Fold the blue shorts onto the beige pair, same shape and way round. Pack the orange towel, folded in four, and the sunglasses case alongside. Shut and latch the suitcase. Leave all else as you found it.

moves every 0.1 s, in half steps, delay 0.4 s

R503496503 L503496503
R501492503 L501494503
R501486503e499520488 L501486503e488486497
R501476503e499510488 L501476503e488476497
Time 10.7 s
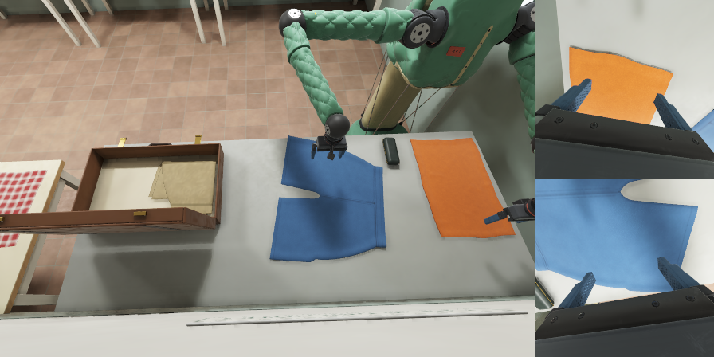C564 R561738394500600500400500497110e527664515 L721736319500600500400500497110e802729403

R502466505e499502488 L504466502e488466497
R502458505e499498488 L503460503e488460497
R501450503e499492488 L501452503e486454496
R501446503e499492488 L501446503e487450494
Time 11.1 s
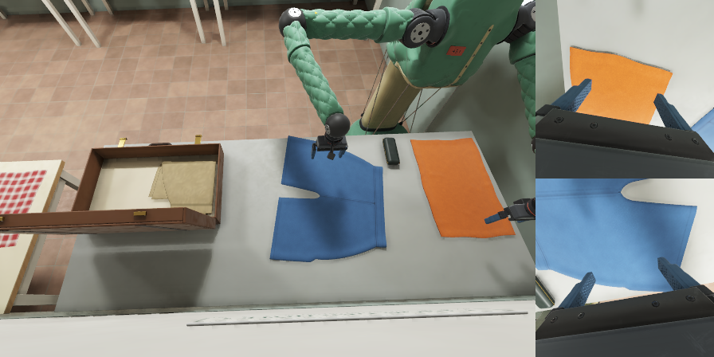C564 R561735394500600500400500497110e527661515 L721733319500600500400500497110e802726403

R501452503e499494488 L501452503e487454494
R501458503e497498488 L504460502e488460497
R503462503e497498488 L504464502e487462499
R503460503e497496488 L501460503e488458497
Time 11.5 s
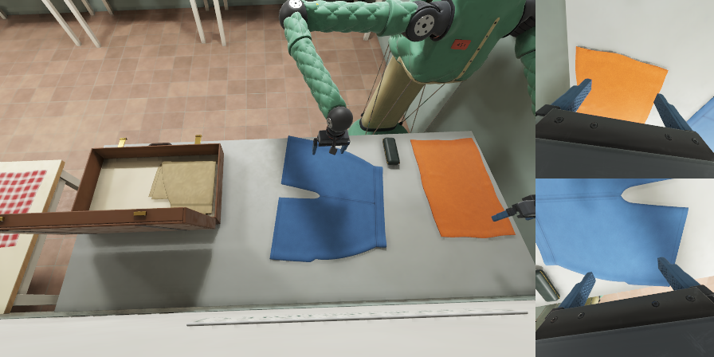C564 R561726394500600500400500497110e527652516 L721723319500600500400500497110e802717403

R503460503e497496488 L501460503e488458497
R501456503e497494488 L503456503e488456497
R501454503e497494488 L503456503e488454497
R501450503e497492488 L501452503e486452496
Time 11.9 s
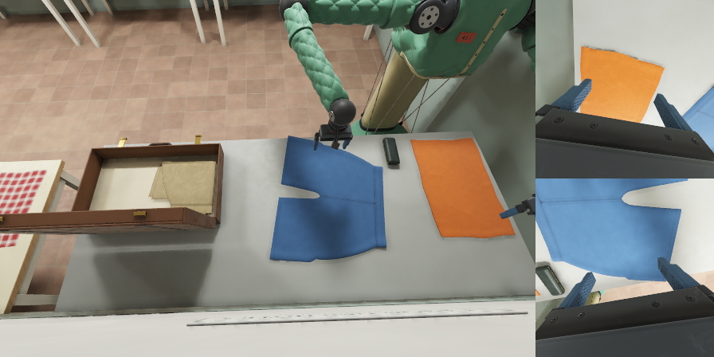C564 R561717394500600500400500497110e527644516 L721715319500600500400500497110e802709403

R502456505e497494488 L501458503e486456496
R502458505e497496488 L501458503e486456496
R501458503e498496486 L503458503e488456497
R501456503e498494486 L503456503e486454496
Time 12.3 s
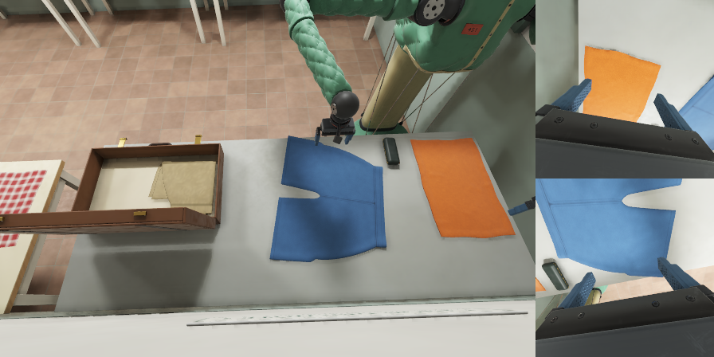C564 R561708394500600500400500497110e527635516 L721706319500600500400500497110e802700403

R503452503e497492488 L504452502e486452496
R503452503e497494488 L501454503e486452496
R502456505e498496486 L501456503e486454496
R501456503e498496486 L503456503e486454496
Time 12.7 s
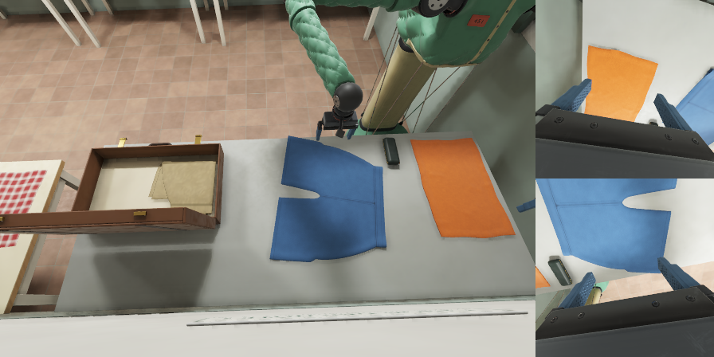C564 R561699394500600500400500497110e527626516 L721697319500600500400500497110e802691403

R501456503e498494486 L503456503e486452496
R501454503e498492486 L501456503e486452496
R503456503e498496486 L502458501e486454496
R502464505e498502486 L504464502e488458497
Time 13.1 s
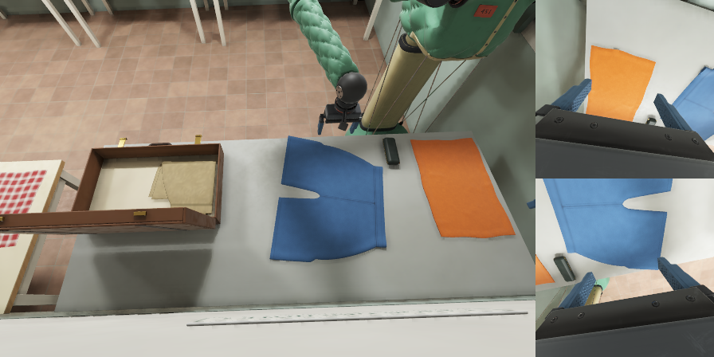C564 R561690394500600500400500497110e527616516 L721688319500600500400500497110e802682403

R502474505e498510486 L503474503e487468499
R503486503e498522486 Le486482498
Re498532486 L501494503
hold
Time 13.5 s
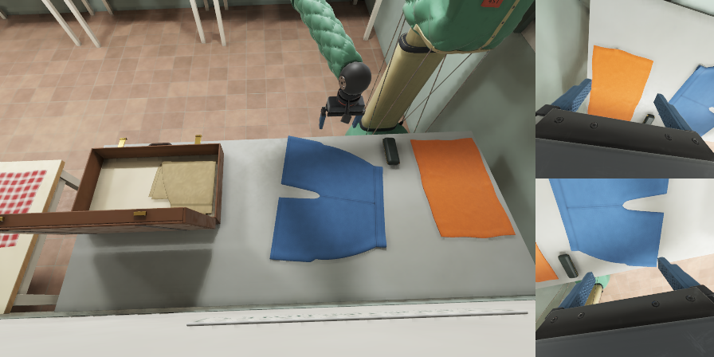C564 R561682394500600500400500497110e527607516 L721679319500600500400500497110e802673403

hold
hold
R502494505
hold
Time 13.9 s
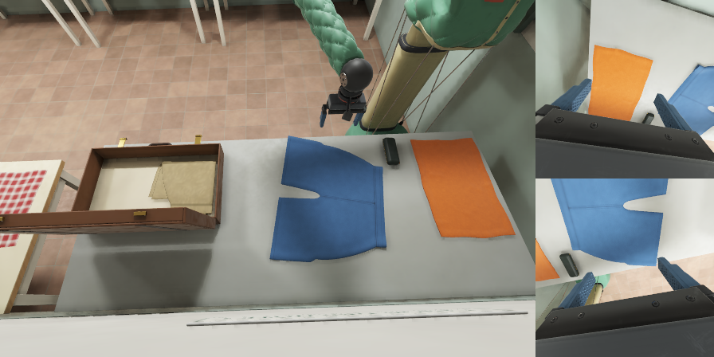C564 R561681394500600500400500497110e527605515 L721678319500600500400500497110e802672404

B500497500
B500494500
B500491500
B500487500
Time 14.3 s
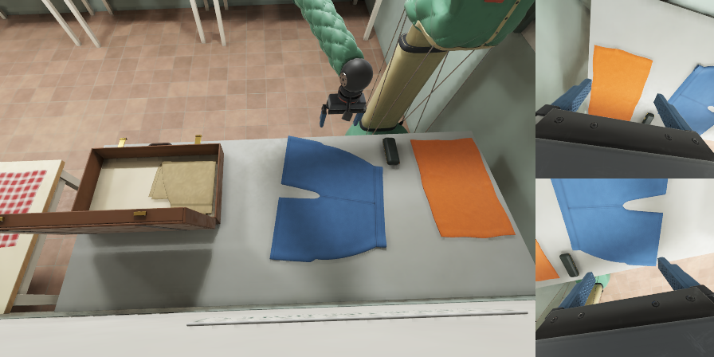C564 R561680394500600500400500497110e527605516 L721678319500600500400500497110e802672404

B500484500
B500482500
B500479499
B500476499
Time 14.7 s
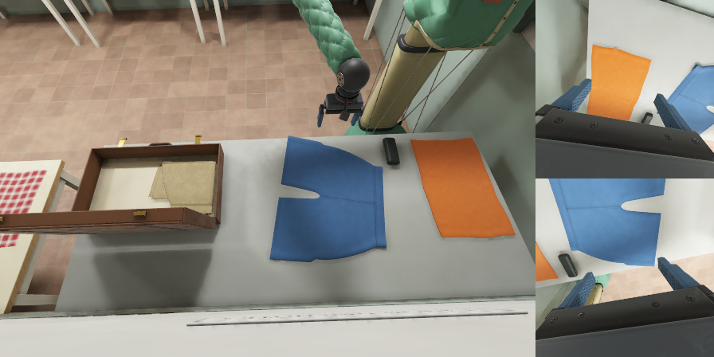C564 R557680394500600500400500497110e523605515 L717678319500600500400500497110e798672403

B500473500
B500470500
B500468499
B500465499
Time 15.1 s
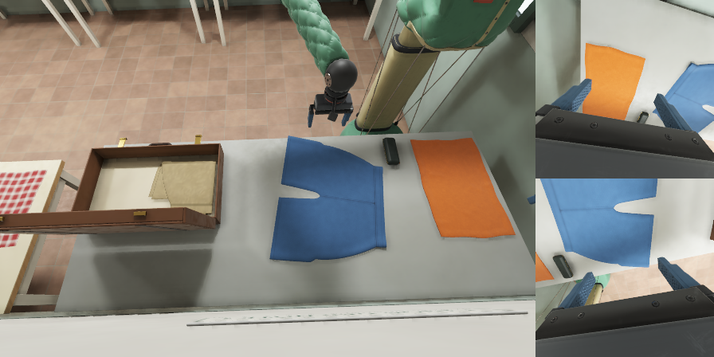C564 R548680394500600500400500498110e514605516 L707678319500600500400500497110e789672403

B500464500
B500462500
B500460499
B500459499
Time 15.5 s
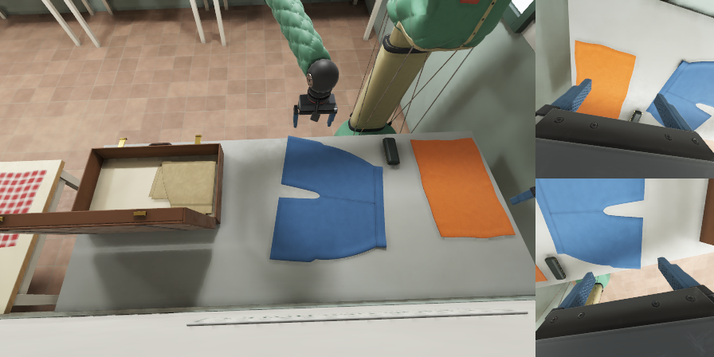C564 R534680394500600500400500498110e499605515 L693678318500600500400500497110e774672402

B500457499
B500455499
B500456500
B500453499
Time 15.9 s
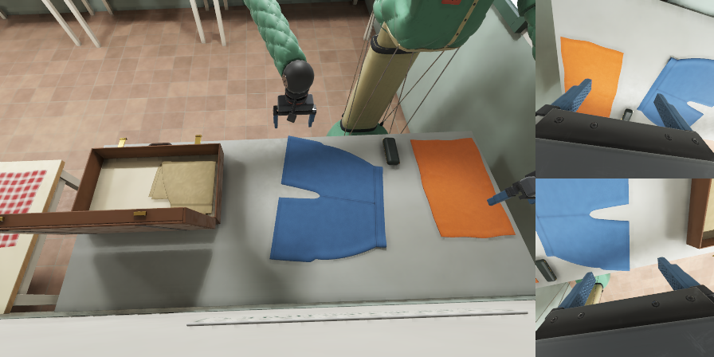C564 R516680394500600500400500498110e482605515 L675678318500600500400500498110e757672402

B500452499
B500452499
B500454500
B500453499
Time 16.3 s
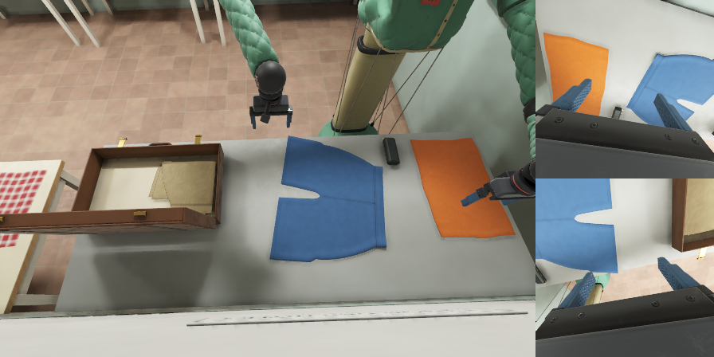C564 R496680394500600500400500498110e462605515 L655678317500600500400500498110e737672401

B500453499
B500453499
B500454500
B500456500
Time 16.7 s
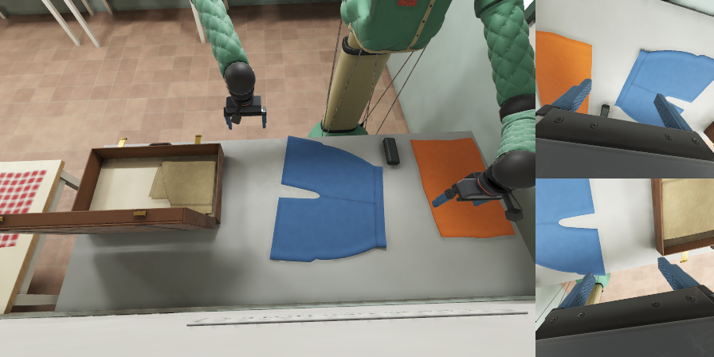C564 R475681393500600500400500498110e441605515 L633678317500600500400500498110e716672401

R503494503 B500456499
B500458499
B500460499
B500461499
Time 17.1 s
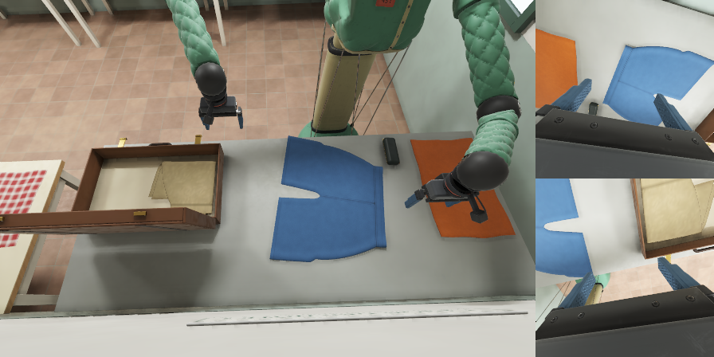C564 R454680393500600500400500498110e421605515 L613678316500600500400500498110e695672400

B500463500
B500465500
B500467499
B500470500
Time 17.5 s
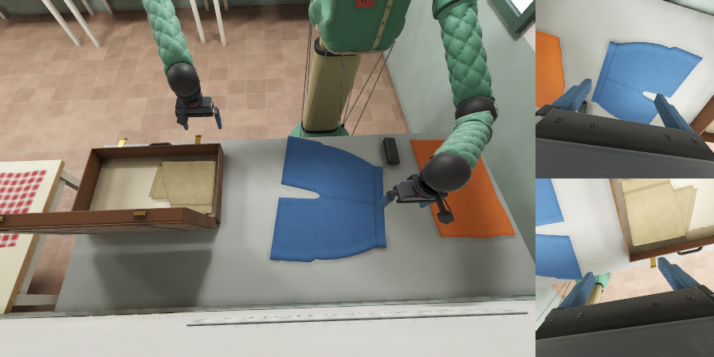C564 R436680393500600500400500499110e403605515 L594678316500600500400500498110e677672400

B500472500
B500474499
B500477499
B500481500
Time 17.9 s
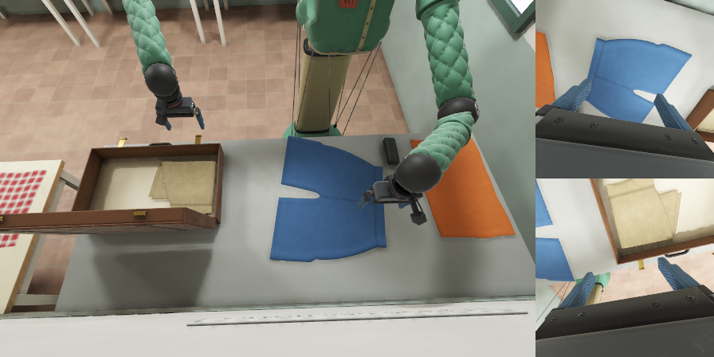C564 R421680393500600500400500499110e388605515 L579678316500600500400500498110e662672399

B500484500
B500486500
B500489500
B500493500
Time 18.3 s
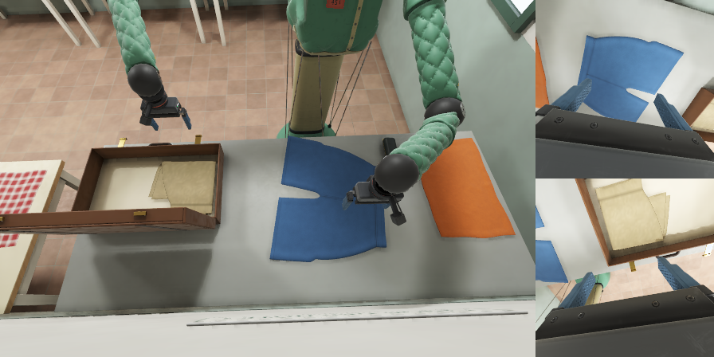C564 R410680393500600500400500499110e378605515 L568678316500600500400500499110e652672399

B500496500
hold
hold
R502496505
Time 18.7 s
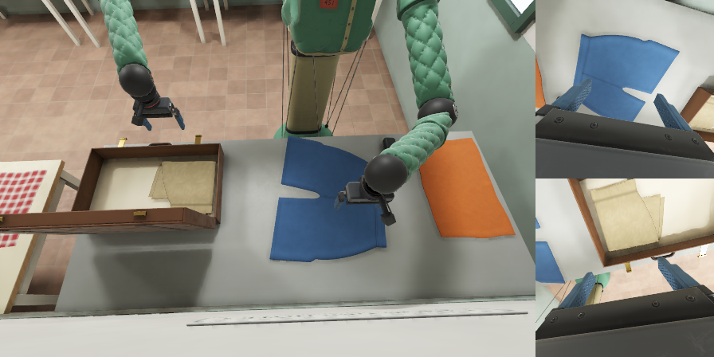C564 R406680393500600500400500499110e373605515 L564678316500600500400500499110e647672399

B503500500
B510500500
B517500500
B521500500
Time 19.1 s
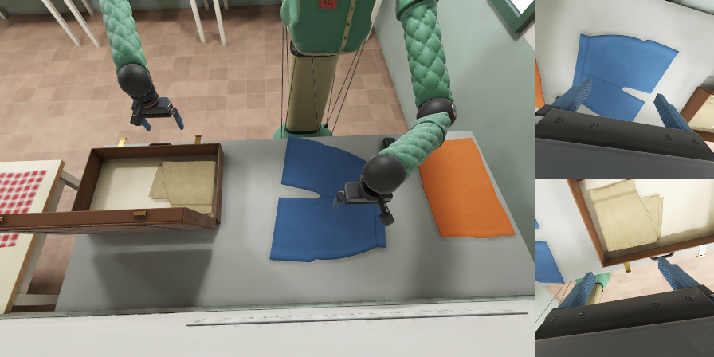C564 R406680393500600500400500499110e373605515 L564678316500600500400500499110e646672399

B520500500
B517500501
B511500501
hold
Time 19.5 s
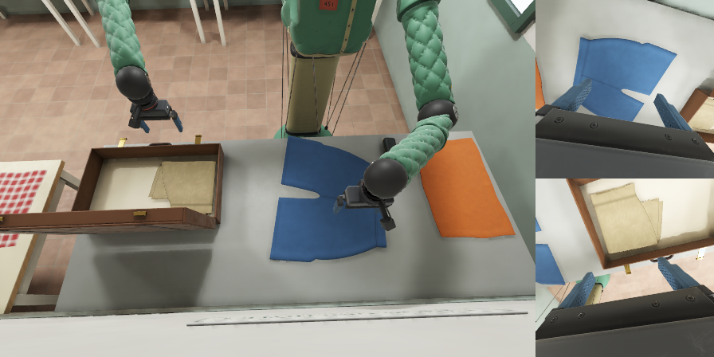C564 R405680387500600500400500499110e372606508 L563678309500600500400500499110e646671392

hold
R500494509
hold
hold
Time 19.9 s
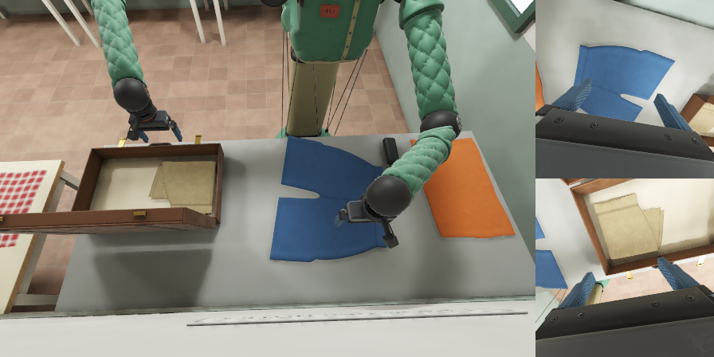C564 R406681381500600501400500499110e373602504 L564679304500600500400500499110e647672388

hold
hold
hold
hold
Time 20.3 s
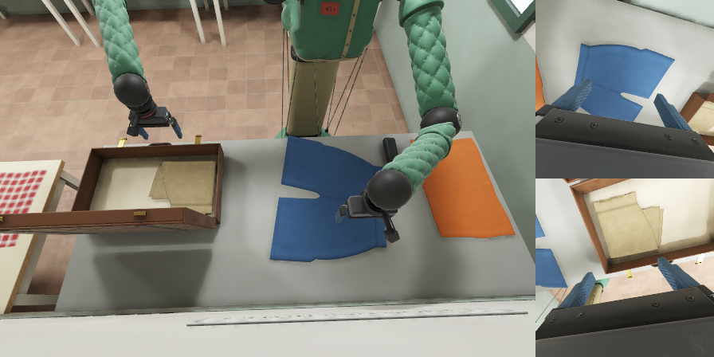C564 R405680382500600500400500499110e373605503 L564678305500600500400500498110e646672388

hold
R502498505
R504502502501502498500
R510506498499504497500
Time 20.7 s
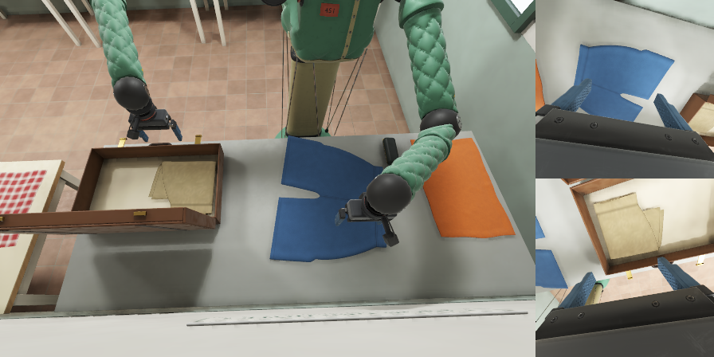C564 R406680382500600500400500499110e373604504 L564678304500600500400500498110e647672388

R519510498496506494500
R527514499497508492500
R532516497495512491500
R537522495494514489500
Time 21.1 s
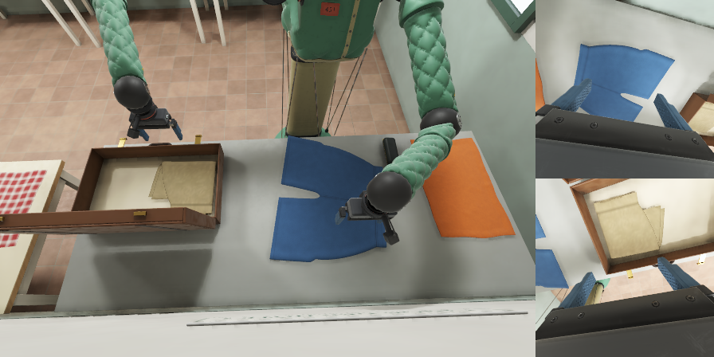C564 R406681382501600500400501500110e373606503 L564678304500600500400500498110e646672388

R546526495494516484500
R553530494495520482500
R559532492496524480500
R565534492497526477500
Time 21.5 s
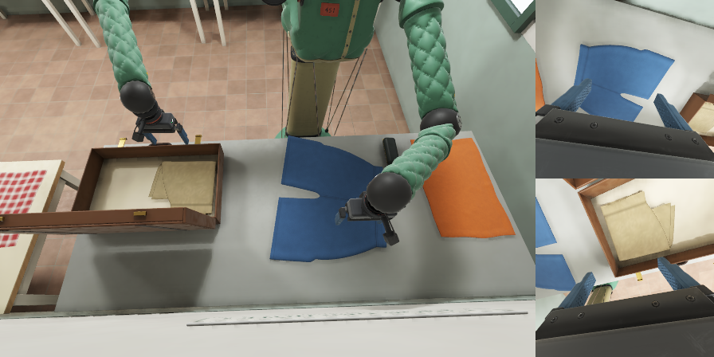C564 R413686380509600497401509509110e372608502 L564678304500600500400500498110e647672388

R571534493496528474500
R578534494497532472500
R585534492502536468500
R589532492503538464500
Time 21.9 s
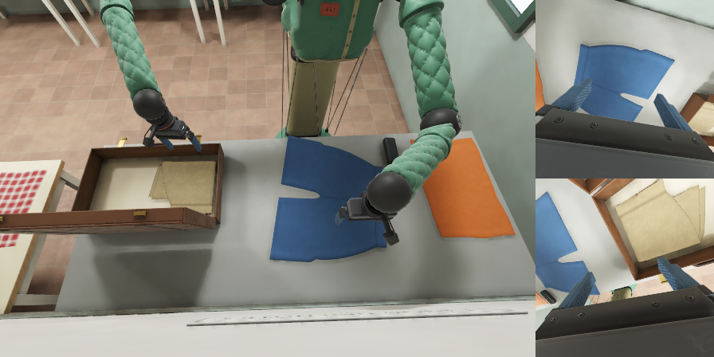C564 R426694378523597491406524526110e372614501 L564678304500600500400500498110e647672388

R590530495504540462500
R597530496507542459500
R598524496513544457500
R602520498517548453500
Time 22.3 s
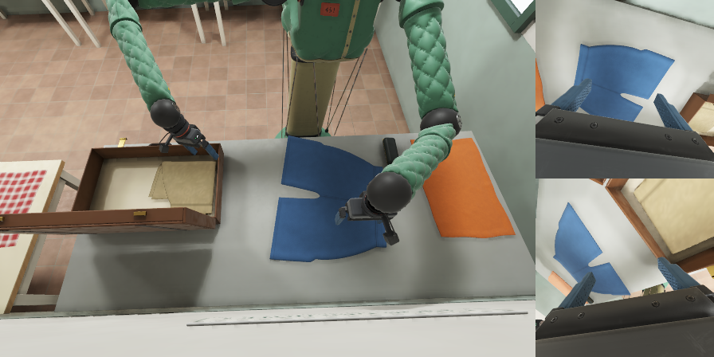C564 R443702375541590483424544548110e372622498 L564678304500600500400500498110e647672388

R597516500520548452500
R597514500523550449500e511568485
R594510501527550446500
R591504502530550443500
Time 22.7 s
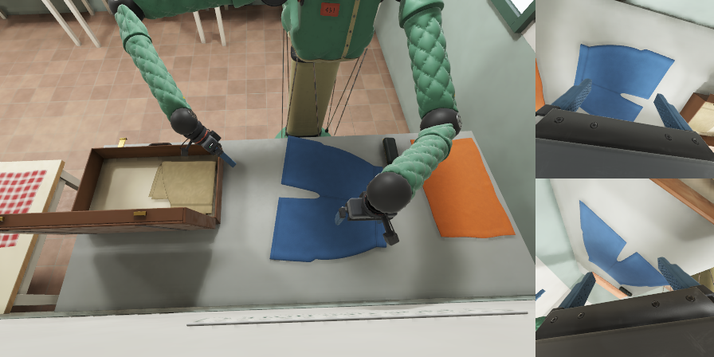C564 R465709374561575474462557573110e373634497 L564678304500600500400500498110e646672388

R587504502535550441500
R580502503538550440500
R577502504542550436500
R568502505545548435500
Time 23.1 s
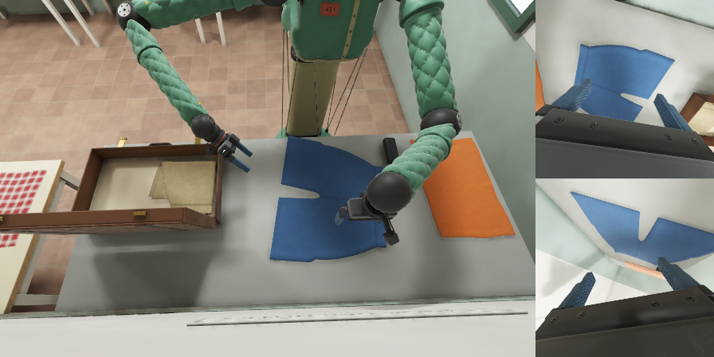C564 R485712373575554461515544589110e375645495 L564678304500600500400500498110e646672388

R561502506547546436500
R554504507548548434500
R549508509548546434500e526574501
R543512513550544433500e527570499
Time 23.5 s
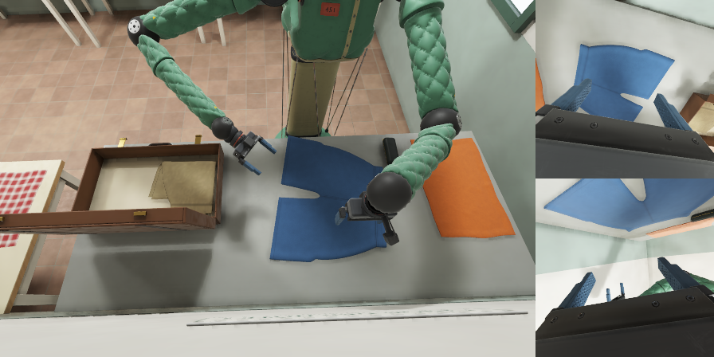C564 R501713374578532445558497581110e378658494 L564678304500600500400500498110e646671388

R535514514550544433500e528568502
R531522519551544431500e529566504
R527524523549544430500e531564503
R522528528548542434500e529558504
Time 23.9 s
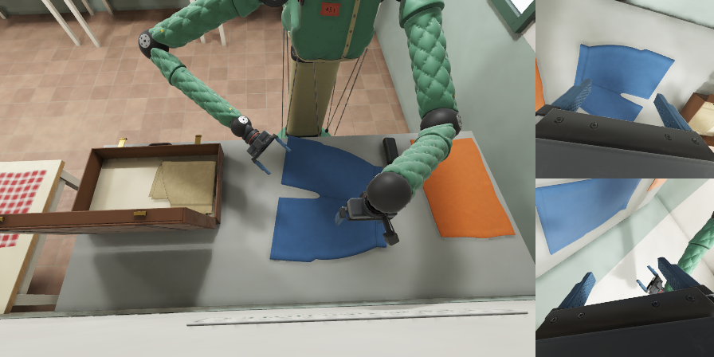C564 R511715375568518428564438545110e383671494 L564678304500600500400500498110e646672388

R521532531548544434500e531558503
R519534535547544436500e531554503
R517538541543542438500e531552505
R516540547542544442500e531550505
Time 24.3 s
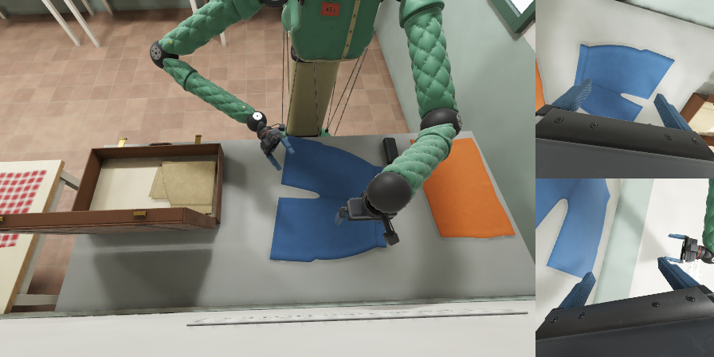C564 R517721379550517415528404497110e389684497 L564678304500600500400500498110e646672388

R514540550541544444500e531546503
R515540553539542448500e531544505
R514540557538542451500e530542507
R515538559535542457500e531540505
